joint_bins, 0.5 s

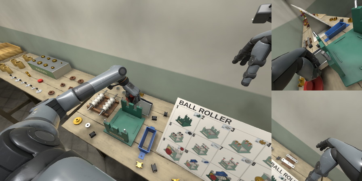R joints 91 74 -52 106 -98 90 -128, 521 -122 1227, 1 0 -100, 100 0 1, 96, tips 17 -13 122, 29 106 123, 6 107 125, -18 107 121. L joints 23 55 -22 97 91 -78 -61, 534 268 858, 0 1 -100, -10 99 1, 7, tips 17 -37 123, 25 -61 124, 6 -61 124, -13 -40 66. Torso joints 661. Base. Head 27 44. Camera 123 37 1419, 64 32 -70, 45 -89 0

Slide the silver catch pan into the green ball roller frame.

128 128 128 128 128 128 128 255 128 128 128 128 128 128 128 128 128 128 128 128 128 128 128 128 128 128 128 0 128 122 128 127 135 128 128 134 128 128 128 128 128 128 128 128 128 128
